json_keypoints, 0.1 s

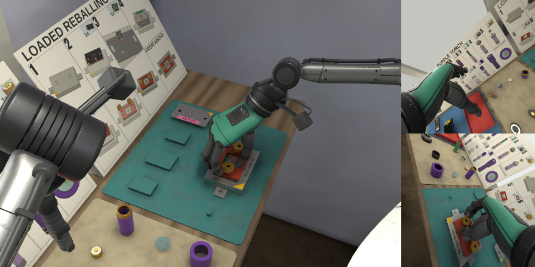R 438 -369 873, 0 -1 -100, 66 75 -1, 32, tips 15 23 125, 23 71 126, 6 71 125, -10 40 66, -21 39 60. L 521 26 1103, 0 0 -100, -100 0 0, 96, tips 15 12 123, 21 -106 124, 4 -106 125, -13 -107 122, -28 -104 102. Base. Camera 219 187 1508, 34 -65 -68, -87 -48 3
{"right": {"points": [438.3, -367.3, 992.7, 421.1, -388.1, 872.9, 455.8, -349.0, 872.5], "thumb": [14.8, 23.3, 124.5], "index": [23.3, 70.5, 125.9], "middle": [6.2, 70.9, 125.4], "ring": [-9.6, 40.3, 66.1], "little": [-21.3, 38.7, 59.6]}, "left": {"points": [521.0, 25.6, 1222.6, 463.0, 25.6, 1102.6, 579.0, 25.6, 1102.6], "thumb": [15.1, 12.0, 123.1], "index": [21.1, -105.7, 124.2], "middle": [4.0, -106.2, 125.3], "ring": [-12.5, -106.9, 121.6], "little": [-28.1, -104.4, 102.2]}, "base": [0.0, 0.0, 0.000]}

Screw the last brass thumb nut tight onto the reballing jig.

{"right": {"points": [439.4, -367.3, 992.1, 432.5, -393.2, 872.2, 445.9, -342.3, 872.0], "thumb": [14.9, 23.4, 124.5], "index": [23.4, 71.2, 125.9], "middle": [6.2, 71.4, 125.3], "ring": [-9.7, 40.4, 65.9], "little": [-21.1, 38.7, 59.7]}, "left": {"points": [521.1, 26.0, 1222.5, 463.0, 25.9, 1102.5, 579.0, 26.0, 1102.4]}}
